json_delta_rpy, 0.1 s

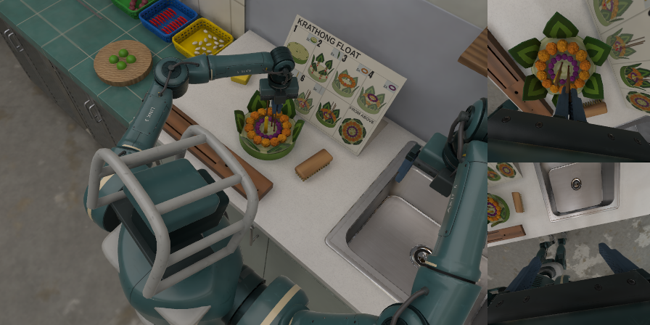R 371 -305 1456, 0 0 -100, 0 -100 0, 110. L 587 188 1075, 0 0 -100, 72 -70 0, 4. Base. Camera -86 -271 2109, 38 34 -86, 66 -75 0

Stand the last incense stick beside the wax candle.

{"left": {"grip": 0.13}}
